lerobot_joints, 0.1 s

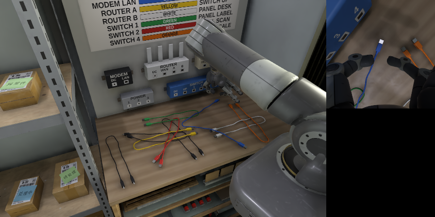R joints -4 72 -53 78 43 50 85, 667 -374 69, 9 -29 -95, -91 -41 3, 26, tips 0 -26 158, 30 124 157, 0 24 160, -30 124 157. Torso joints 884. Base. Camera 2 438 711, 68 -44 -59, -56 -82 -4
{"j1.pos": -3.6, "j2.pos": 72.4, "j3.pos": -52.6, "j4.pos": 77.9, "j5.pos": 43.1, "j6.pos": 49.6, "j7.pos": 85.1, "grip.pos": 17, "thumb_x.pos": 0.0, "thumb_y.pos": -26.0, "thumb_z.pos": 157.9, "index_x.pos": 30.3, "index_y.pos": 124.3, "index_z.pos": 157.0, "middle_x.pos": 0.0, "middle_y.pos": 23.8, "middle_z.pos": 160.0, "ring_x.pos": -30.3, "ring_y.pos": 124.4, "ring_z.pos": 156.8, "t1.pos": 884.2, "forward.pos": 0.0, "left.pos": 0.0, "turn_left.pos": 0.0}

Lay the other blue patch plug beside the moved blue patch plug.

{"j1.pos": -4.1, "j2.pos": 73.9, "j3.pos": -54.0, "j4.pos": 76.5, "j5.pos": 42.7, "j6.pos": 50.7, "j7.pos": 89.0, "grip.pos": 18, "thumb_x.pos": 0.0, "thumb_y.pos": -25.8, "thumb_z.pos": 158.0, "index_x.pos": 30.3, "index_y.pos": 124.3, "index_z.pos": 157.1, "middle_x.pos": 0.0, "middle_y.pos": 23.8, "middle_z.pos": 159.7, "ring_x.pos": -30.3, "ring_y.pos": 124.0, "ring_z.pos": 157.2, "t1.pos": 884.3, "forward.pos": 0.2, "left.pos": 0.0, "turn_left.pos": 0.0}
